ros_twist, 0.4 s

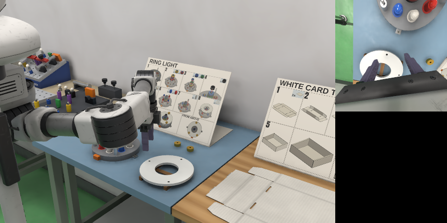R 609 -167 88, 0 0 -100, 87 49 0, 71. Base. Camera -219 -927 668, 72 58 -38, 62 -78 -2

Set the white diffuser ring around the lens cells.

twist: {linear: {x: 0.087, y: -0.190, z: -0.053}, angular: {x: 0.02, y: 0.01, z: -1.36}}
gripper: {position: 0.071}
cmd_vel: {linear: {x: 0.000, y: 0.000}, angular: {z: 0.000}}
